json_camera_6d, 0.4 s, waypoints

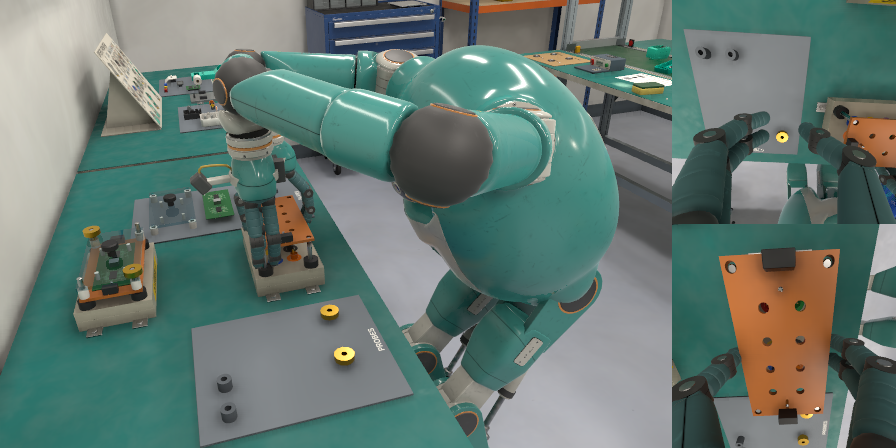R -109 -12 1007, 5 88 47, 96 -17 22, 91, tips 0 -54 146, 12 54 147, -12 54 147. L -106 36 796, 4 89 46, -27 -44 86, 31, tips 0 25 146, 12 -23 147, -12 -24 147. Base. Camera 1347, -5 -88 -46
{"right": {"position": [-0.109, -0.012, 1.007], "rotation": [-0.271, -0.443, 0.855, 0.961, -0.168, 0.218], "gripper": 0.091, "thumb": [0.000, -0.054, 0.146], "index": [0.012, 0.054, 0.147], "middle": [-0.012, 0.054, 0.147]}, "left": {"position": [-0.106, 0.036, 0.796], "rotation": [-0.962, 0.161, -0.222, -0.271, -0.437, 0.858], "gripper": 0.031, "thumb": [0.000, 0.025, 0.146], "index": [0.012, -0.023, 0.147], "middle": [-0.012, -0.024, 0.147]}, "base": [0.000, 0.000, 0.000]}

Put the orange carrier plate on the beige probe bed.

{"right": {"position": [-0.109, -0.010, 1.007], "rotation": [-0.271, -0.443, 0.855, 0.961, -0.168, 0.218], "gripper": 0.077, "thumb": [0.000, -0.041, 0.146], "index": [0.012, 0.045, 0.147], "middle": [-0.012, 0.045, 0.147]}, "left": {"position": [-0.106, 0.036, 0.796], "rotation": [-0.962, 0.161, -0.221, -0.271, -0.437, 0.858], "gripper": 0.032, "thumb": [0.000, 0.025, 0.146], "index": [0.012, -0.023, 0.147], "middle": [-0.012, -0.024, 0.147]}, "base": [0.000, 0.000, 0.000]}
